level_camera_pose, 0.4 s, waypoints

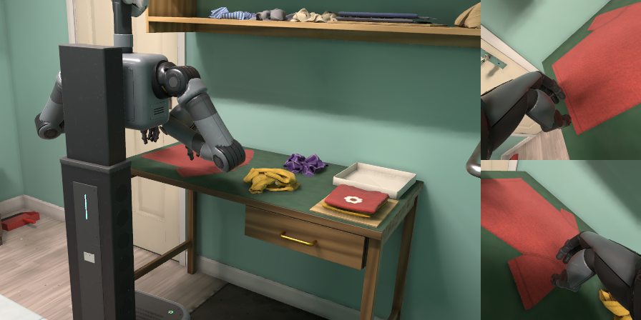R -167 559 1894, 1 100 2, 56 -2 83, 33, tips 17 23 123, 26 71 125, 6 73 124, -15 74 121. L -399 561 2128, -1 100 0, -54 0 -84, 35, tips 17 -21 123, 26 -72 125, 6 -73 124, -15 -74 121. Base. Camera 637, 1 29 96, 100 -3 0
R458640723501600502556498583033t500500500i500500500m500500500r500500500 L400640782499600500446500416035t500500500i500500500m500500500r500500500 B500500500

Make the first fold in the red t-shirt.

R450649716501600501559499580036t500497500i500502500 L399650779500600500444500417036t500501500
